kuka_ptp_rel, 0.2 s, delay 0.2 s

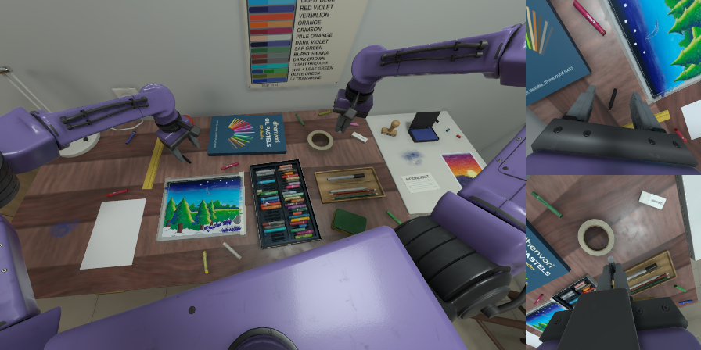R joints 153 47 5 104 -36 -68 66, 475 -398 142, 0 0 -100, -52 -85 0, 9. L joints 105 21 56 76 -42 -79 105, 573 112 82, -4 -4 -100, -62 79 -1, 62. Torso joints 687. Base. Head -17 61. Camera 113 -19 635, 46 -14 -87, -29 -96 0

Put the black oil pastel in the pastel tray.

R: GRIP(0.0)
L: PTP_REL {A1 0.05, A2 0.09, A3 -0.11, A4 -0.07, A5 0.16, A6 -0.04, A7 -0.36}
